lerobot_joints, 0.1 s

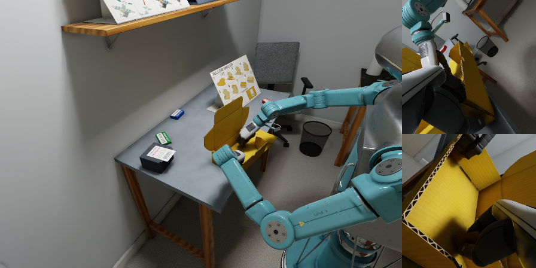R joints 68 31 -72 93 48 -56 -4, 582 -88 22, 27 -18 -95, 51 86 -2, 0, tips 13 40 123, 18 53 123, 4 50 124. L joints 49 26 -33 87 76 -80 -61, 529 112 37, 13 -12 -98, 2 99 -12, 20, tips 17 -28 124, 21 -62 124, 4 -64 125. Torso joints 268. Base. Camera 260 734 734, 47 -65 -60, -83 -55 -5
{"right_j1.pos": 68.4, "right_j2.pos": 30.6, "right_j3.pos": -71.6, "right_j4.pos": 92.6, "right_j5.pos": 47.7, "right_j6.pos": -55.5, "right_j7.pos": -4.2, "right_grip.pos": 0, "right_thumb_x.pos": 13.4, "right_thumb_y.pos": 39.8, "right_thumb_z.pos": 122.9, "right_index_x.pos": 18.2, "right_index_y.pos": 53.1, "right_index_z.pos": 122.8, "right_middle_x.pos": 4.5, "right_middle_y.pos": 49.9, "right_middle_z.pos": 123.7, "left_j1.pos": 49.3, "left_j2.pos": 25.6, "left_j3.pos": -33.0, "left_j4.pos": 86.7, "left_j5.pos": 76.2, "left_j6.pos": -80.0, "left_j7.pos": -60.9, "left_grip.pos": 21, "left_thumb_x.pos": 17.1, "left_thumb_y.pos": -27.6, "left_thumb_z.pos": 124.1, "left_index_x.pos": 21.2, "left_index_y.pos": -61.6, "left_index_z.pos": 124.3, "left_middle_x.pos": 3.8, "left_middle_y.pos": -64.3, "left_middle_z.pos": 124.7, "t1.pos": 267.5, "forward.pos": 0.0, "left.pos": 0.0, "turn_left.pos": 0.0}

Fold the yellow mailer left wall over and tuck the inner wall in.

{"right_j1.pos": 68.3, "right_j2.pos": 30.4, "right_j3.pos": -71.7, "right_j4.pos": 92.4, "right_j5.pos": 48.1, "right_j6.pos": -55.2, "right_j7.pos": -4.5, "right_grip.pos": 0, "right_thumb_x.pos": 12.9, "right_thumb_y.pos": 66.3, "right_thumb_z.pos": 109.9, "right_index_x.pos": 20.1, "right_index_y.pos": 35.4, "right_index_z.pos": 113.1, "right_middle_x.pos": 4.5, "right_middle_y.pos": 41.9, "right_middle_z.pos": 119.7, "left_j1.pos": 49.5, "left_j2.pos": 25.3, "left_j3.pos": -33.5, "left_j4.pos": 86.8, "left_j5.pos": 75.6, "left_j6.pos": -79.8, "left_j7.pos": -60.7, "left_grip.pos": 1, "left_thumb_x.pos": 17.1, "left_thumb_y.pos": -42.8, "left_thumb_z.pos": 119.9, "left_index_x.pos": 20.3, "left_index_y.pos": -55.6, "left_index_z.pos": 122.4, "left_middle_x.pos": 3.8, "left_middle_y.pos": -61.9, "left_middle_z.pos": 124.1, "t1.pos": 267.2, "forward.pos": -0.1, "left.pos": 0.0, "turn_left.pos": 0.0}
